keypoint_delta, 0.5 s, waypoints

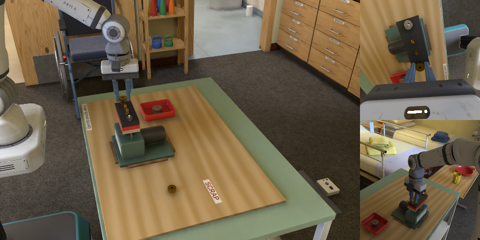R -185 559 1008, 0 100 0, -99 0 -14, 23. Base. Camera 746, 0 54 84, 100 0 0

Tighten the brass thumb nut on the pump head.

R500500500475500485525500515
